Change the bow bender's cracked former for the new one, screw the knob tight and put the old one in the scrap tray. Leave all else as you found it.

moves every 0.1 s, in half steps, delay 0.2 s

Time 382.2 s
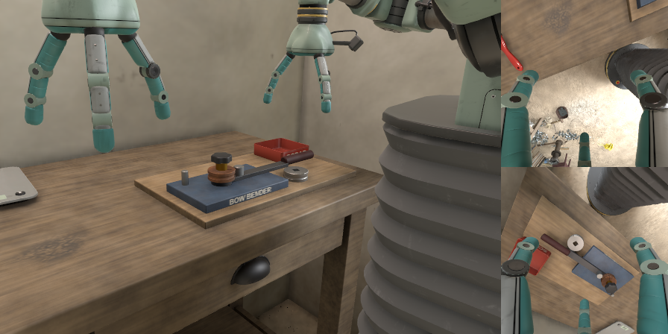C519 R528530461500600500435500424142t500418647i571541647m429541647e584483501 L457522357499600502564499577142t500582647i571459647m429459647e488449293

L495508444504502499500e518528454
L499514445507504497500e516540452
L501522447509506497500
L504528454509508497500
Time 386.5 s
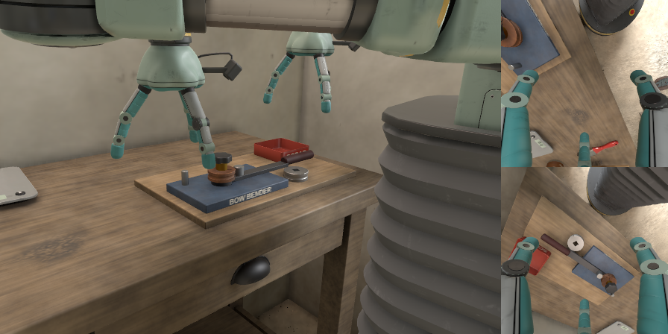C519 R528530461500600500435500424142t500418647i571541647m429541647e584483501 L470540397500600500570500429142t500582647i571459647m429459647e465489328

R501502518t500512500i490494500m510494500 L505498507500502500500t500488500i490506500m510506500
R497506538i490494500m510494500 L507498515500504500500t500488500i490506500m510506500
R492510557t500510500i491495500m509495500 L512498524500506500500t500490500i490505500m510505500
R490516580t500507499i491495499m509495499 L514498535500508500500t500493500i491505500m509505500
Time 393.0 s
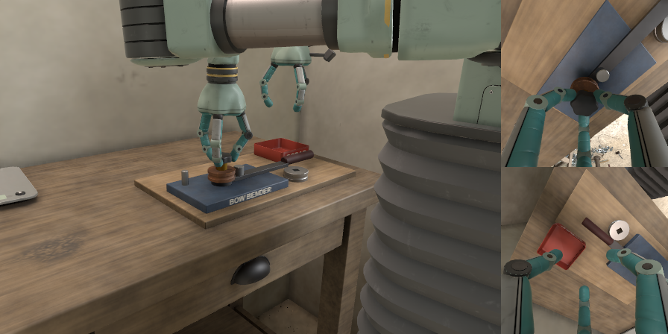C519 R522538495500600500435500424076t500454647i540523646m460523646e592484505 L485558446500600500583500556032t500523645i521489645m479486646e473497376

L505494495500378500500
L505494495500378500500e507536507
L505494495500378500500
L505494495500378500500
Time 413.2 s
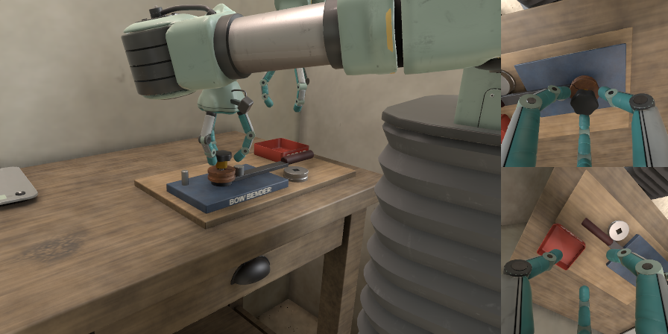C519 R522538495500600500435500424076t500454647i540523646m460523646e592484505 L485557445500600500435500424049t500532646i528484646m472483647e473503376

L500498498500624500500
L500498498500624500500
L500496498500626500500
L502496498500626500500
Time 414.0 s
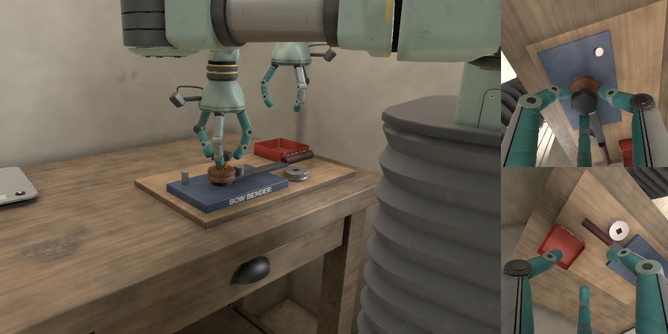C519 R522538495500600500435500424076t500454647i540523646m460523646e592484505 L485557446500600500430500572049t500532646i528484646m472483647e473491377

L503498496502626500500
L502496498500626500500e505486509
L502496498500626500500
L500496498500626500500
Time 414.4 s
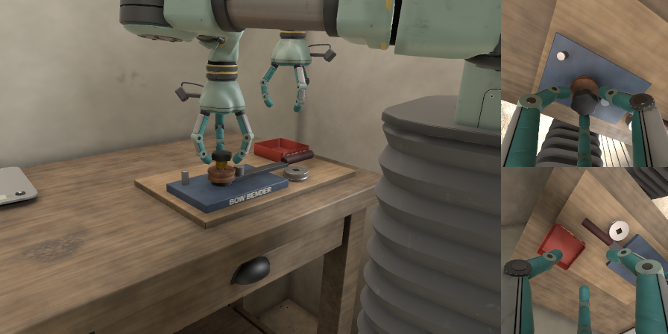C519 R522538495500600500435500424076t500454647i540523646m460523646e592484505 L485557445500600500506500600049t500532646i528484646m472483647e473487377

L500498498500626500500
L502498498500626500500
L500498498500626498500
L501496496500626498500
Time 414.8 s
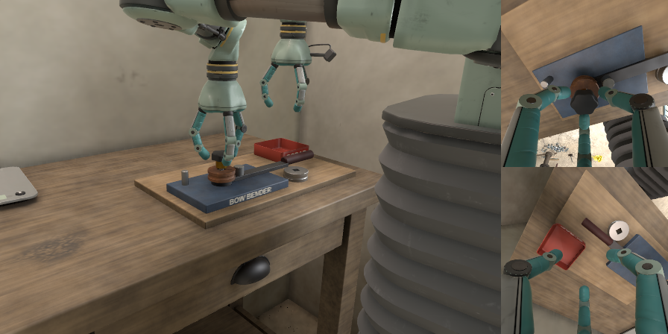C519 R522538495500600500435500424076t500454647i540523646m460523646e592484505 L485557446500600499578501562049t500532646i528484646m472483647e473483378

L501498496500626500500
L503496496500626500500
L502498498500626500500
L500496498500626500500
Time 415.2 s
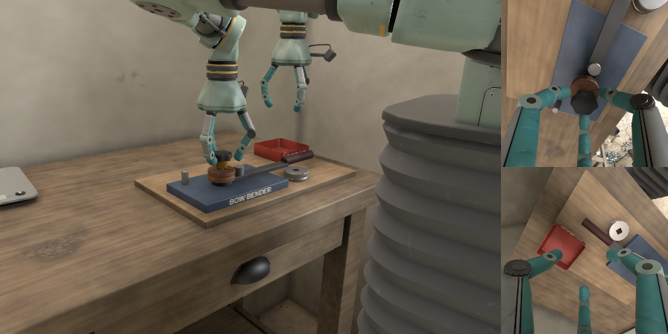C519 R522538495500600500435500424076t500454647i540523646m460523646e592484505 L485557445500600499599500484049t500532646i528484646m472483647e474480378

L500498498500622500500
L503498496500604500500
L502498498500582500500
L500496498500548500500
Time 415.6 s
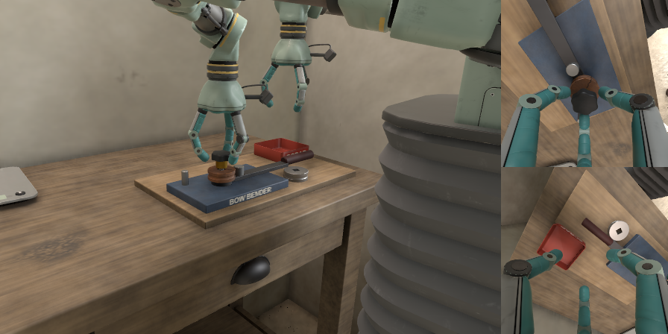C519 R522538495500600500435500424076t500454647i540523646m460523646e592484505 L485557446499600500556500417049t500532646i528484646m472483647e475477379

L500496498
hold
hold
L503498496500496500500t500493500i493504500m507504500
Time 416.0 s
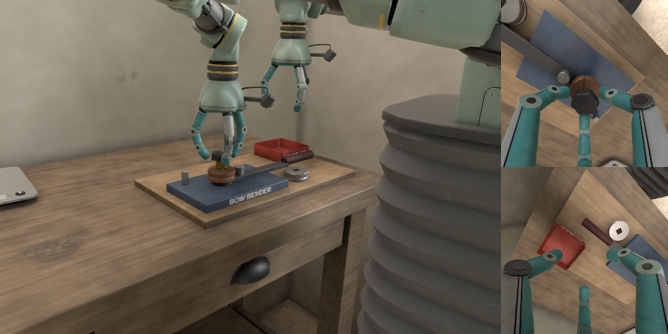C519 R522538495500600500435500424076t500454647i540523646m460523646e592484505 L485557446499600500530500405049t500532646i528484646m472483647e475476379

L503498496500494500500t500489500i490506500m510506500
L500498498500486500500t500489500i490506500m510506500
L500498498500474500500t500497499i496503498m505503498
L500498498500452500500t500485493i480511489m520512489e498518500
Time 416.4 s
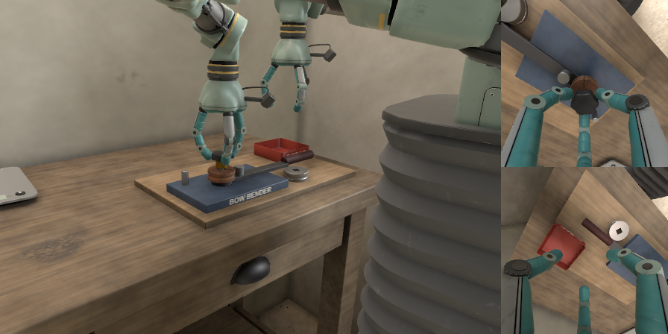C519 R522538495500600500435500424076t500454647i540523646m460523646e592484505 L485557445499600500534500406036t500526647i522488647m478487647e475476379

L502498498502426500500t500473485i467518476m532520476
L502498498502402500500t500476488i470515481m529518481
L502496498500386500500m528518481
L502496498500376500500
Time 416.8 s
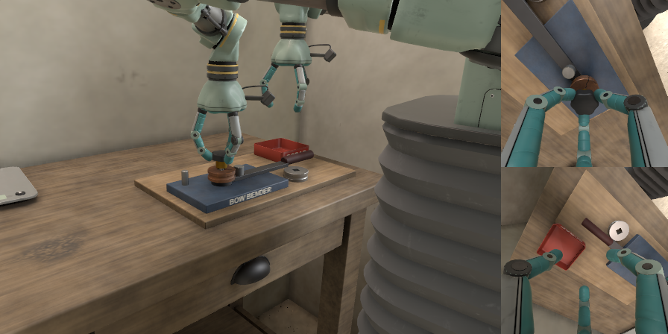C519 R522538495500600500435500424076t500454647i540523646m460523646e592484505 L485557446499600500571500430032t500524646i521489646m480487646e474479378

L502496498500374500500
L502496498502374500500t500475486i468516478m531520477
L502496498500374500500t500472484i464518474m534522473
L502496498500372500500t500469481i461520470m537524469
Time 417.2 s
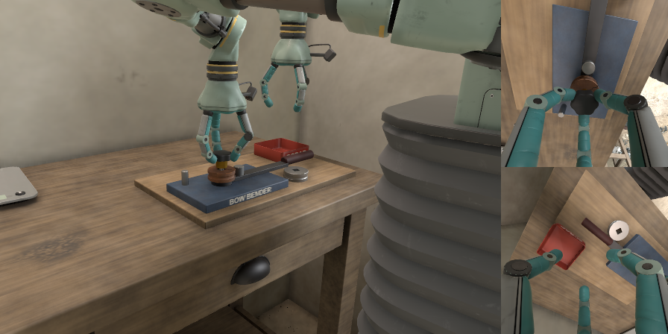C519 R522538495500600500435500424076t500454647i540523646m460523646e592484505 L485557446500600499600500504032t500524646i521489646m479487646e474481378

L500496498500372500500
L501496496500374502500
L503496496500374502500
L503496496500374500500
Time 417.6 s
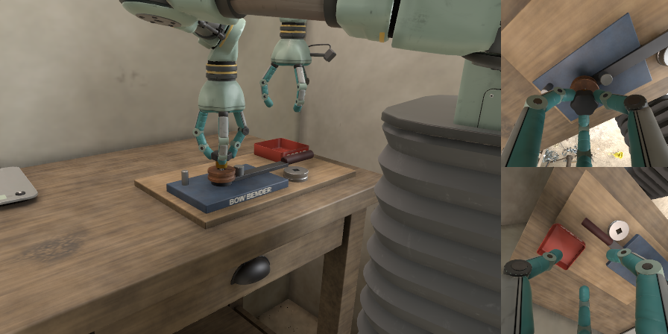C519 R522538495500600500435500424076t500454647i540523646m460523646e592484505 L485557446500600499564500577032t500523645i521489645m480487646e473484377

L503496496500374500500e498532500
L503496496500374500500
L503496496500374502500
L503496496500374502500
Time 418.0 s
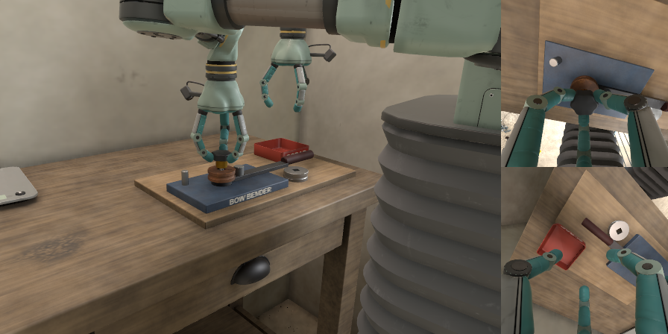C519 R522538495500600500435500424076t500454647i540523646m460523646e592484505 L484557446501600500487501599032t500523645i521489645m480487646e472489376

L502496498500374500500
L502496498500372500500
L502496498500372500500
L502496498500374500500
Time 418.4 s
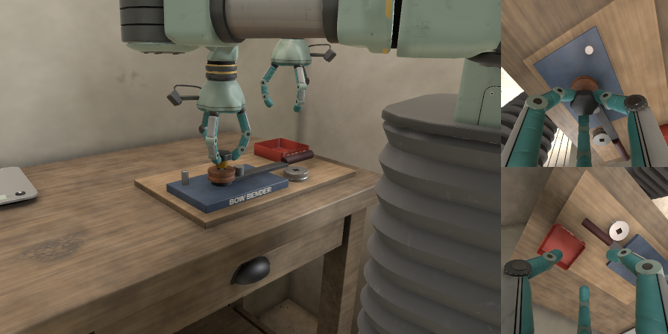C519 R522538495500600500435500424076t500454647i540523646m460523646e592484505 L484557445501600500418501557032t500523645i521489645m480487646e472494376

L502496498500374500500
L502494498500374502500
L502494498500374502500t500470482i461519470m536525469
L502494498500374500500
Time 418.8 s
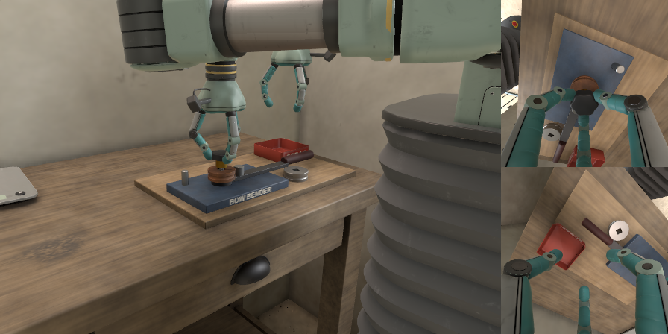C519 R522538495500600500435500424076t500454647i540523646m460523646e592484505 L484557445500600501403501477032t500523645i521489645m480487646e472499375

L502494498500374500500e508536510
L502492498500374500500
L502492500500374500500
L502492500500374500500
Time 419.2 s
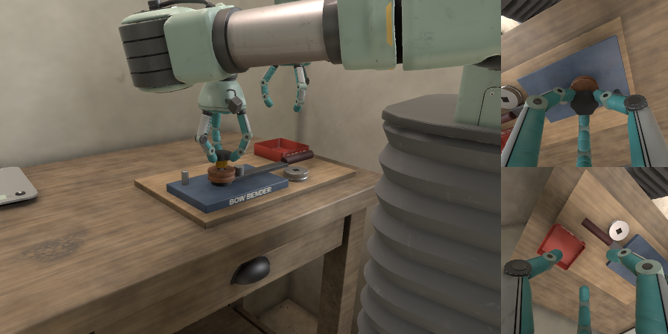C519 R522538495500600500435500424076t500454647i540523646m460523646e592484505 L485557445500600501451500413032t500523645i521488645m479487646e473505376

L502492498500378500500
L502490498500394500500
L502490498500418500500e512524512
L502496498498452500500e510520510
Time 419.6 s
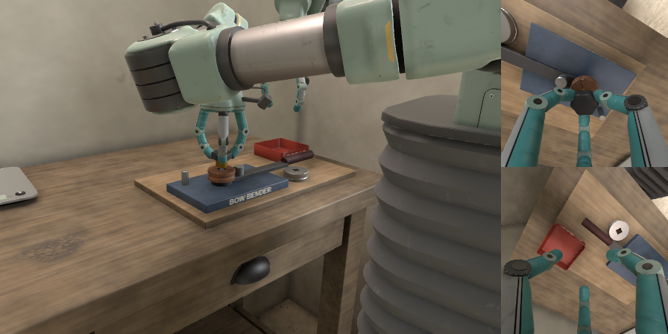C519 R522538495500600500435500424076t500454647i540523646m460523646e592484505 L485556446500600501528501404032t500523645i520488645m479488646e475510377

hold
hold
hold
L501496496
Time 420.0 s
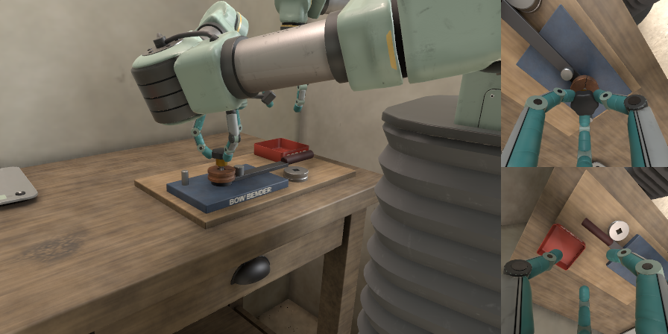C519 R522538495500600500435500424076t500454647i540523646m460523646e592484505 L485556446500600500548500412032t500523645i520488645m478488646e476513378

hold
hold
hold
L500496498m539524468
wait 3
L501488496
R501498496 L501476496
R494498489500496500500 L499460496
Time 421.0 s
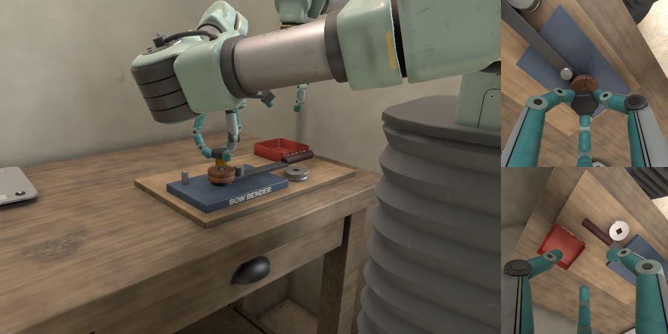C519 R522538495500600500435500424076t500454647i540523646m460523646e592484505 L485556445500600500547500412032t500523645i519488645m478488646e476512378

R486500477500492500500 L495448491
R471504456500486500500 L479444480
R456506438500480500500 L461452465
R440510414500474500500 L436468446
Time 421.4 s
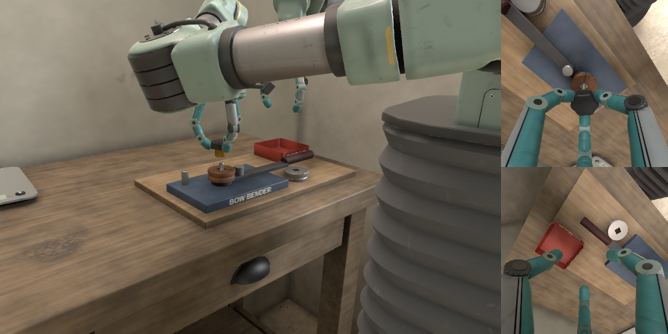C519 R520538493500600500438500422076t500454647i540523646m460523646e589484504 L484548445500600500547500412032t500523645i519488645m478488646e474506377

R430512403500470500500 L418482433
R425514396500468500500 L408494423
R425514396502466500500 L404498421
R427516396502466502500 L404498421i463521471m539523468
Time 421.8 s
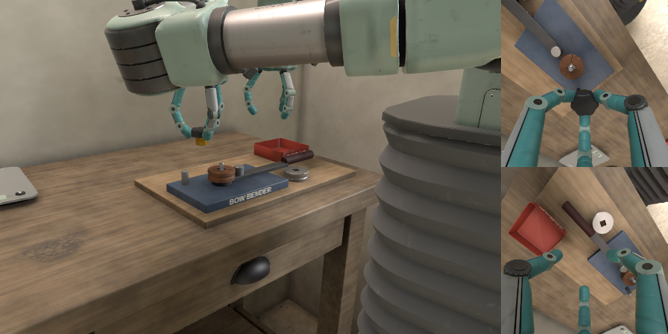C519 R509541477501600499452500412076t500454647i540523646m460523646e574485495 L471543435500600500547500412032t500523645i519488645m478488646e469502365

R430520401500468502500 L404498423
R435526408500468502500 L407498425
R443534419500468500500 L413500430
R458540438500470500500 L427500439
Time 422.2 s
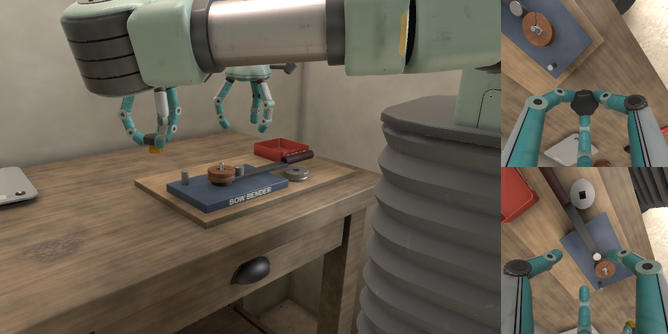C519 R494545458501600500472500404076t500454647i540523646m460523646e558487481 L452543420500600500547500412032t500523645i520488645m478488646e465500351

R471542456500474502500 L443498452
R486536477500482502500 L463496467
R496526489500488502500 L479496482
R502514498 L492496490
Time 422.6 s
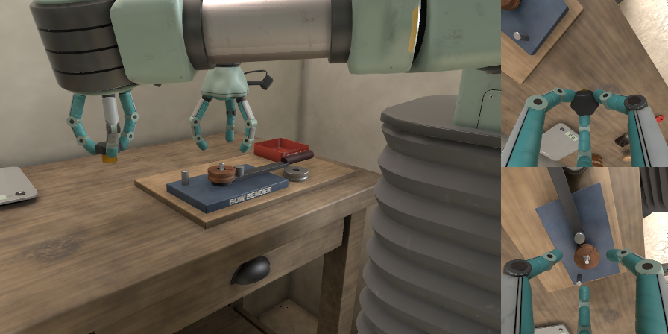C519 R485553446501600500491500400076t500454647i540523646m460523646e551491472 L438544409500600500547500412032t500523645i520488645m478488646e465498345

hold
L502496498
hold
hold
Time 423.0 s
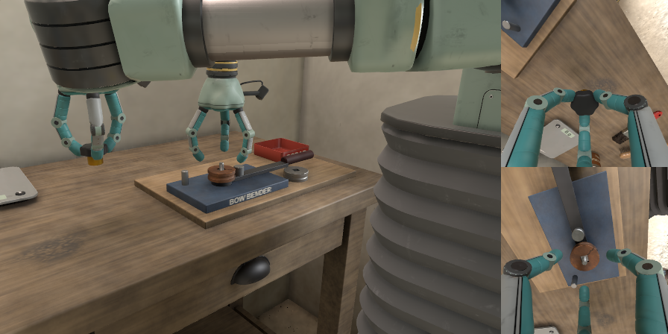C519 R485556446500600500495500400076t500454647i540523646m460523646e550493472 L436544407500600500547500412032t500523645i520488645m478488646e464498344

hold
hold
R506496503 L506496503
R508496503 L507496505
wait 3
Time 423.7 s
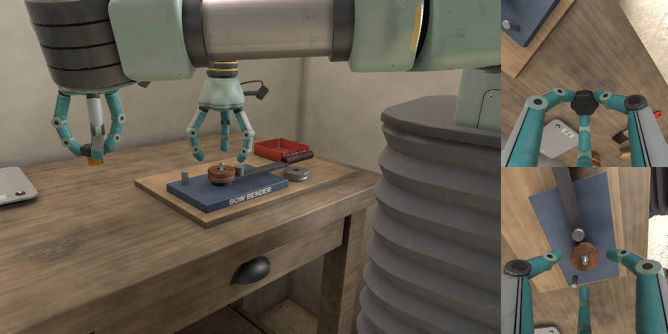C519 R485555446500600500495500400076t500454647i540523646m460523646e551493472 L436544407500600500547500412032t500523645i520488645m478488646e464498344

R502504500
R502514498
R502528498
R500536498
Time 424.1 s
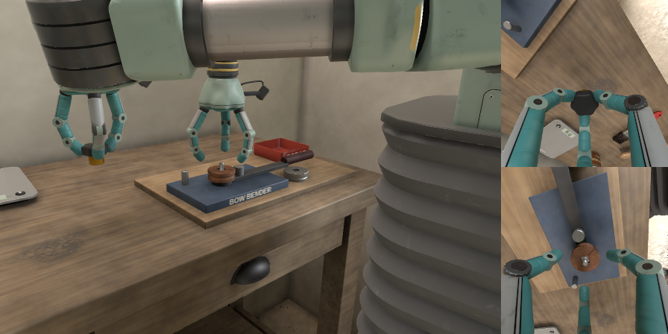C519 R485557446500600500495500400076t500454647i540523646m460523646e551493472 L436544407500600500547500412032t500523645i520488645m478488646e464498344

R500538500
R502532500
R504522499500498502500
R504514499t500504500i496498500m504498500 Li464521471m539522467
